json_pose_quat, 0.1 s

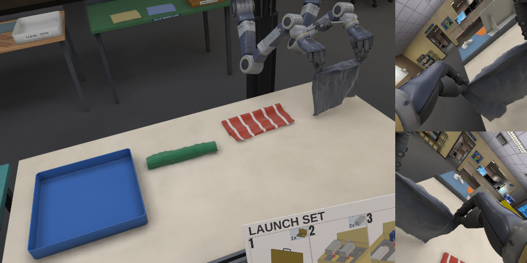R 604 -101 239, 38 1 -93, 92 11 37, 0, tips 14 40 125, 24 49 125, 7 51 125, -10 43 56, -22 41 51. L 601 104 240, 38 0 -93, -92 7 -37, 0, tips 16 -39 126, 25 -50 126, 7 -52 126, -10 -43 56, -22 -42 51. Base. Camera 1662 -906 916, -77 19 -60, 31 95 -10
{"right": {"position": [0.604, -0.101, 0.239], "rotation": [0.141, 0.654, 0.732, 0.130], "gripper": 0.000, "thumb": [0.014, 0.040, 0.125], "index": [0.024, 0.049, 0.125], "middle": [0.007, 0.051, 0.125], "ring": [-0.010, 0.043, 0.056], "little": [-0.022, 0.041, 0.051]}, "left": {"position": [0.601, 0.104, 0.240], "rotation": [0.141, -0.670, 0.718, -0.129], "gripper": 0.000, "thumb": [0.016, -0.039, 0.126], "index": [0.025, -0.050, 0.126], "middle": [0.007, -0.052, 0.126], "ring": [-0.010, -0.043, 0.056], "little": [-0.022, -0.042, 0.051]}, "base": [0.000, 0.000, 0.000]}

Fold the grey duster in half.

{"right": {"position": [0.605, -0.102, 0.239], "rotation": [0.140, 0.654, 0.732, 0.129], "thumb": [0.016, 0.059, 0.119], "index": [0.021, 0.041, 0.123], "middle": [0.006, 0.044, 0.122], "little": [-0.021, 0.041, 0.051]}, "left": {"position": [0.601, 0.105, 0.239], "rotation": [0.141, -0.670, 0.718, -0.127], "thumb": [0.016, -0.058, 0.119], "index": [0.022, -0.041, 0.122], "middle": [0.006, -0.043, 0.121], "ring": [-0.011, -0.043, 0.056], "little": [-0.021, -0.042, 0.051]}}
